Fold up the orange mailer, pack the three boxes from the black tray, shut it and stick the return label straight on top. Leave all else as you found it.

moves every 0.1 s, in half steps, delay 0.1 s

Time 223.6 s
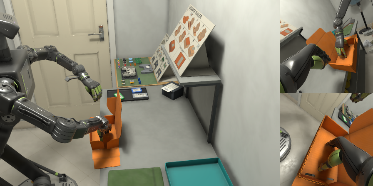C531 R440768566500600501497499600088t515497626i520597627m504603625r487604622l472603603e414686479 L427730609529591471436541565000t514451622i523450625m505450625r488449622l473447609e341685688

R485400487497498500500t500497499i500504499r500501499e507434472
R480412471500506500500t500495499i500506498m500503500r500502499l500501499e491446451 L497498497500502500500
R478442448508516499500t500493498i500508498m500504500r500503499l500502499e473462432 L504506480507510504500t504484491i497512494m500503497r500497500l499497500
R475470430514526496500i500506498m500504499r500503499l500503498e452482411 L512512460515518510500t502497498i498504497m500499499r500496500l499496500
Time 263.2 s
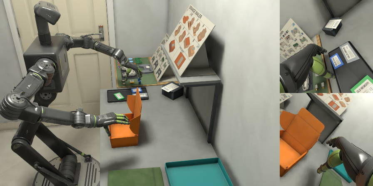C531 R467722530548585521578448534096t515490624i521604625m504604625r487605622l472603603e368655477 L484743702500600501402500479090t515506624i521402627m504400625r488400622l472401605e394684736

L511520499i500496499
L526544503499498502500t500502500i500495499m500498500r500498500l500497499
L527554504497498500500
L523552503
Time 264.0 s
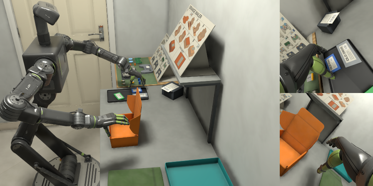C531 R467722529548585521578447534096t515490624i521604625m504604625r487605622l472603603e368655477 L490759701500600500402500478095t515508624i521399626m504398625r487398622l472398604e399693730

L500498500
hold
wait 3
L499496502
hold
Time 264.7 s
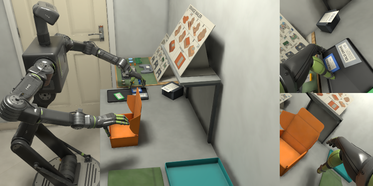C531 R467722529548585521578447534096t515490624i521604625m504604625r487605622l472603603e368655477 L490760701500600500402500478095t515508624i521399626m504398625r487398622l472398604e399694730

hold
hold
L497510495t500497501m500501500r500501500
L495520491t500492502i501500500m500502500
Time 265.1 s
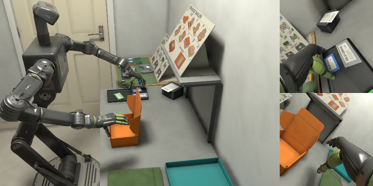C531 R467722529548585521578447534096t515490624i521604625m504604625r487605622l472603603e368655477 L490760701500600500402500478095t515508624i521399626m504398625r487398622l472398604e399694730

L495522493500498500500t500498500i500498499m500501500
L497520500t500496501i500499500m500501500
L497520503500500500500t500505499i500497499m500499500
L497516500t500504499
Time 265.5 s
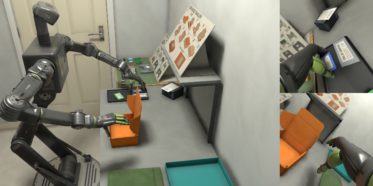C531 R467722529548585521578447533096t515490624i521604625m504604625r487605622l472603603e368655477 L490766700500600500403500477089t515504625i521400626m504399625r488398622l472398604e399696728

L497508500i500499500
hold
hold
Lt500495500i500503500m500505500r500505500
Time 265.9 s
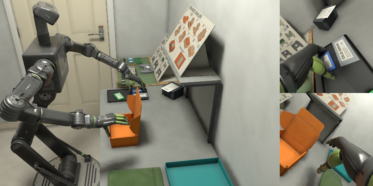C531 R467722529548585521578447534096t515490624i521604625m504604625r487605622l472603603e368655477 L490767700500600500403500477094t515508624i521399626m504399625r488398622l472398604e399697728

hold
Lt500495500i500500499m500505500r500504500
Lt500496500m500505500r500505500
L498498499t500495500m500505500
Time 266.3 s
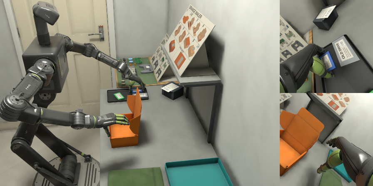C531 R467722529548585521578447533096t515490624i521604625m504604625r487605622l472603603e368655477 L490767700500600500403500477083t515502624i521405627m504403625r488403622l472398604e399697728

Lt500495500m500505500r500505500
Lt500496500i500492498m500505500r500505500l500496498
Lt500496500m500505500r500505500
Lt500499500m499500500r500499500
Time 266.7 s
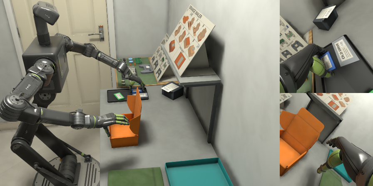C531 R467722529548585521578447534096t515490624i521604625m504604625r487605622l472603603e368655477 L490767700500600500403500477077t515497624i521401626m504409625r488410622l472396603e399697728

Lt500493500i501500500m500501500r500497500
Lt500488500i500505501m500502500l500501501
Lt500485500i500507502m501504500r500501500
Lt499488500m501506500
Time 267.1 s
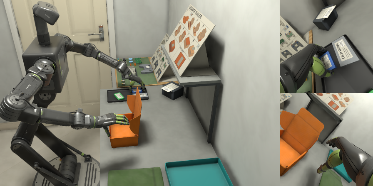C531 R467722529548585521578447534096t515490624i521604625m504604625r487605622l472603603e368655477 L490767700500600500403500477074t516494624i521401626m504408625r488407622l472395602e399697728

Lt499488500i500504501m501510499
hold
Lr500503500l500499500
hold
L499496502t499487499
L499480502l500501501
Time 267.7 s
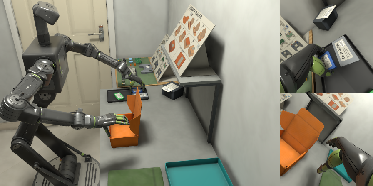C531 R467722529548585521578447534096t515490624i521604625m504604625r487605622l472603603e368655477 L490767700500600500403500477071t516493625i521405627m504408625r488408622l472396603e399697728

L498458496
L492432481500504500500e502470517
L485420465500510500500t498488500l500498499
L472436443500520500500
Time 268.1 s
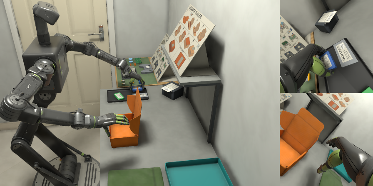C531 R467722529548585521578447534096t515490624i521604625m504604625r487605622l472603603e368655477 L489759698500600500402500478071t516493624i521405627m504408625r487408622l472397603e399694730

L460460426500530500500
L455478419499536502500
L455486422499536502500
L455488422499536502500
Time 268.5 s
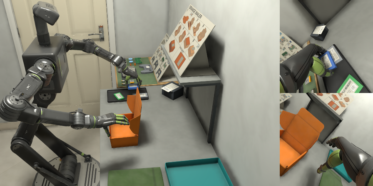C531 R467722529548585521578447533096t515490624i521604625m504604625r487605622l472603603e368655477 L482749683500600500400500499071t515493625i521405627m504408625r487408622l472396602e398691732

L455488422499536502500
L457486420498536499500e511500493
L457486420498536499500e515502491
L457488420500536500500e519506487
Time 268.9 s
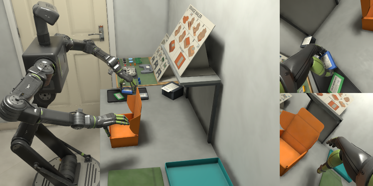C531 R467722529548585521578447534096t515490624i521604625m504604625r487605622l472603603e368655477 L472747666500600500403500526071t515493625i521405627m504408625r487408622l472396602e399691731

L455488422499536502500
L455486422497536500500
L454488421500536500500
L457486423500536500500
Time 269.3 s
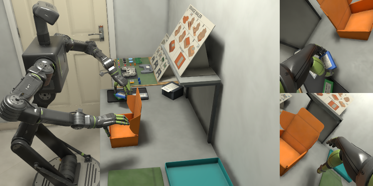C531 R467722529548585521578447533096t515490624i521604625m504604625r487605622l472603603e368655477 L463745648500600500414500552071t515493625i521405627m504408625r487408622l472396602e404693727

L458486419497536500500
L466488415497534500500
L476490410500534500500
L495494405500532500500e563510430
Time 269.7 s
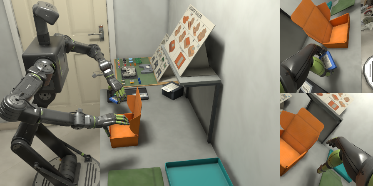C531 R467722529548585521578447533096t515490624i521604625m504604625r487605622l472603603e368655477 L454742629500600500432500573071t515493625i521405627m504408625r487408622l472396602e412697719

L509496401500528500500e565506421
L517498400498526499500e560504415
L522498401498524499500
L523498400498524499500
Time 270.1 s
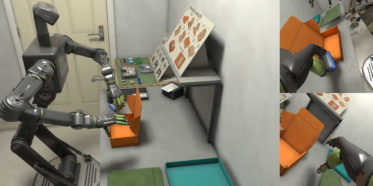C531 R467722528548585521578447533096t515490624i521604625m504604625r487605622l472603603e368655477 L456742607500600501450499586071t515493625i521405627m504408625r487408622l472396602e426699702

L523500403498524499500
L525514409497526500500
L529532418497526500500
L529560443498522499500
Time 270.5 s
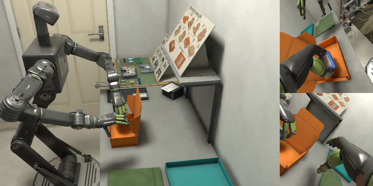C531 R467722528548585521578447533096t515490624i521604625m504604625r487605622l472603603e368655477 L462744585499600500468499595071t515493625i521405627m504408625r487408622l472396602e434698681

L527580468498516499500
L516578490498508499500
L504564501
L499544504
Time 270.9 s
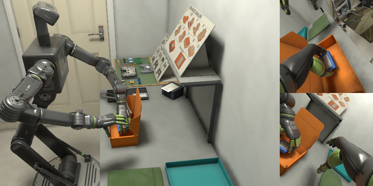C531 R467722528548585521578447533096t515490624i521604625m504604625r487605622l472603603e368655477 L467759576499600500480499598071t515493625i521405627m504408625r487408622l472396602e434702668

L497528503
L497512503t498487499l500501500
hold
Ll499499500
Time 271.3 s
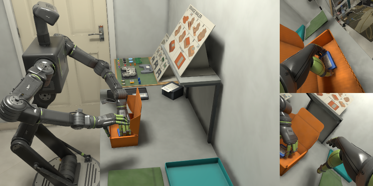C531 R467722528548585521578447533096t515490624i521604625m504604625r487605622l472603603e368655477 L467766576499600500480500598071t515493625i521405627m504408625r487408622l473396602e432705667

Ll499497498
hold
hold
L499500502
L499504502
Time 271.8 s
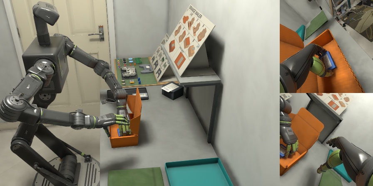C531 R467722528548585521578447533096t515490624i521604625m504604625r487605622l472603603e368655477 L467766576500600500480500598071t515493624i521405627m504408625r487408622l472394601e432705667

L497506500
L499506502
L499506502
L499506502
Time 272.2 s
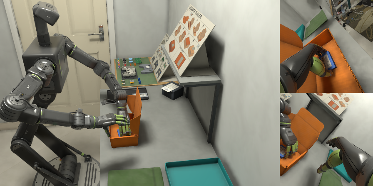C531 R467722528548585521578447533096t515490624i521604625m504604625r487605622l472603603e368655477 L467768576500600500480500598071t515493624i521405627m504408625r487408622l472394600e431706666

L499496502
L497496503
hold
hold
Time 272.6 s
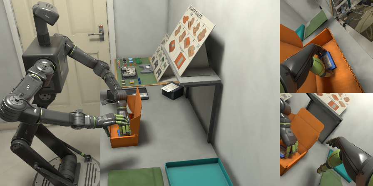C531 R467722528548585521578447533096t515490624i521604625m504604625r487605622l472603603e368655477 L467768576500600500480500598071t515493624i521405627m504408625r487408621l472394600e431706666

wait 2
Lt499484499i500501500m500510500r501503500
Lt500473497i500508501m500513499r501505500
Lt501466495i499511501m500515499r501506500
Lt501466494i499511501m501517498
Lt501468495i500510501
Lt500474496i500507500m501512499
Lt500481498i500504500m500509499r500504500
Lt500493500i500501500m500504500r500502500
